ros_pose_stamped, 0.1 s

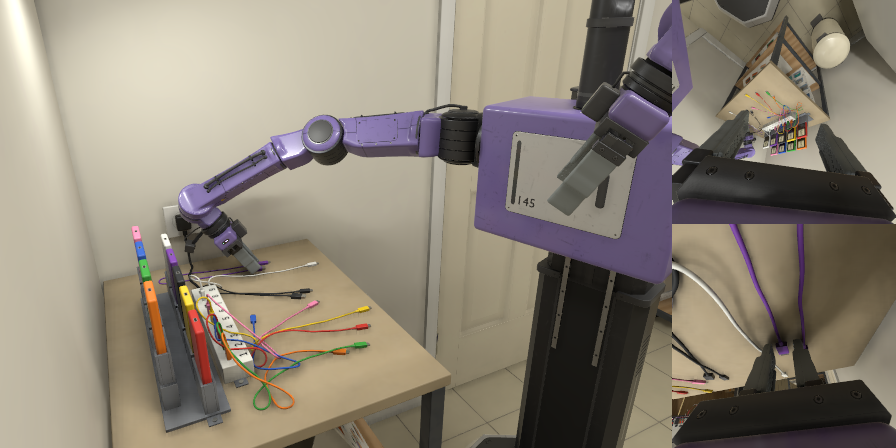R 358 -638 799, -49 25 -83, -45 -89 0, 27. L 348 98 1158, 17 -48 -86, 94 34 0, 94. Base. Camera 926 333 1343, -61 -70 -37, -74 67 -3
right_pose: {position: {x: 0.3585, y: -0.6376, z: 0.7989}, orientation: {x: -0.932, y: 0.220, z: 0.279, w: 0.068}}
right_gripper: {position: 0.0269}
left_pose: {position: {x: 0.3483, y: 0.0978, z: 1.1579}, orientation: {x: 0.554, y: 0.790, z: -0.151, w: 0.215}}
left_gripper: {position: 0.0940}
base: {forward: 0.0000, left: 0.0000, turn_left: 0.000}

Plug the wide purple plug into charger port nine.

right_pose: {position: {x: 0.3587, y: -0.6373, z: 0.7968}, orientation: {x: -0.933, y: 0.221, z: 0.276, w: 0.067}}
right_gripper: {position: 0.0000}
left_pose: {position: {x: 0.3484, y: 0.0983, z: 1.1578}, orientation: {x: 0.554, y: 0.790, z: -0.151, w: 0.215}}
